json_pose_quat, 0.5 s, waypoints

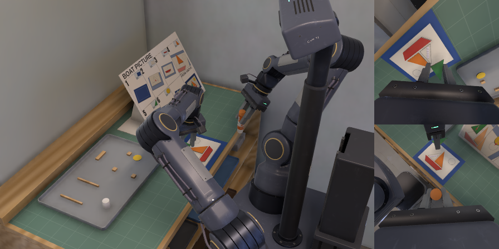R 259 -348 130, 37 35 -86, 74 -67 5, 23. L 411 -207 57, 11 -5 -99, 65 76 3, 31. Base. Camera -155 877 1053, 37 -71 -60, -89 -45 -1
{"right": {"position": [0.259, -0.348, 0.130], "rotation": [0.087, -0.879, -0.396, -0.252], "gripper": 0.023}, "left": {"position": [0.411, -0.207, 0.057], "rotation": [0.060, 0.346, 0.936, -0.005], "gripper": 0.031}, "base": [0.000, 0.000, 0.000]}

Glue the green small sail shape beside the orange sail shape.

{"right": {"position": [0.256, -0.352, 0.130], "rotation": [0.087, -0.879, -0.397, -0.249], "gripper": 0.000}, "left": {"position": [0.397, -0.236, 0.049], "rotation": [0.000, 0.307, 0.952, 0.000], "gripper": 0.027}}
